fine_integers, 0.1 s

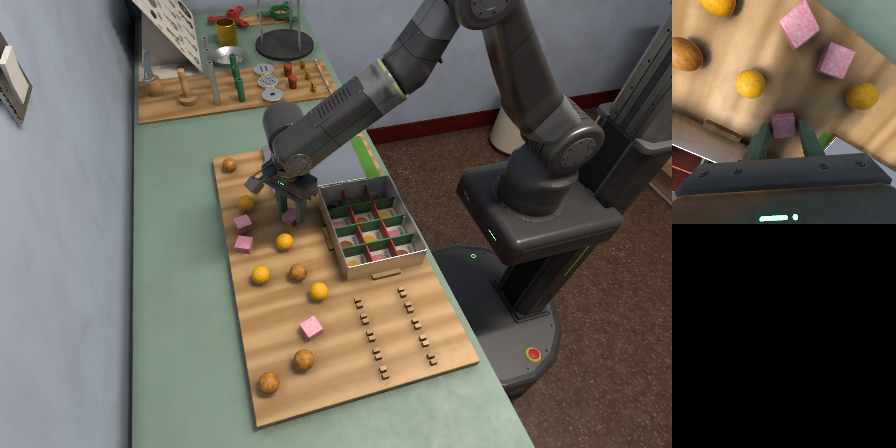R 617 -73 48, 0 0 -100, 59 -81 0, 41. Base. Camera 721 536 749, -21 -61 -77, -96 28 3
61716,-7345,4839,29870,9700,42,4061,0,0,0

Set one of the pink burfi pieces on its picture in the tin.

61701,-7332,4767,29871,9699,43,3661,-12,4,-2
